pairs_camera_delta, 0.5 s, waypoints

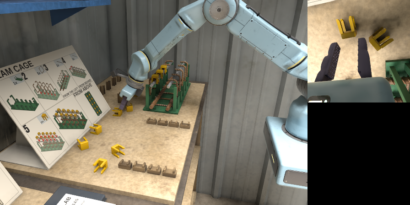R -115 1 1031, -41 80 44, 22 -38 90, 34. Base. Camera 468, 0 -92 -39

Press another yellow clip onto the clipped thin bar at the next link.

position x=-9 y=+16 z=+7 rotation rx=+0.0 ry=-0.1 rz=+0.0 grip=-1 | base forward=+0 left=+0 turn_left=+0.0
